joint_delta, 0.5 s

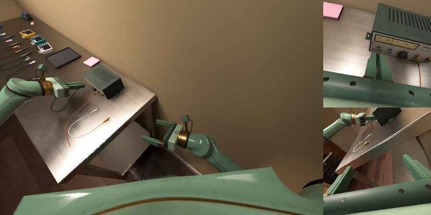R joints -6 23 -34 121 -125 32 -35, 344 12 873, 46 87 -19, 75 -50 -43, 110. L joints 46 54 -42 68 -79 54 -81, 617 370 897, 60 -60 -54, -71 -71 0, 6. Torso joints 322. Head -6 57. Camera 142 -7 1345, 55 -5 -84, -10 -100 0

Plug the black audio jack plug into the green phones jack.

L505497496500495499506494
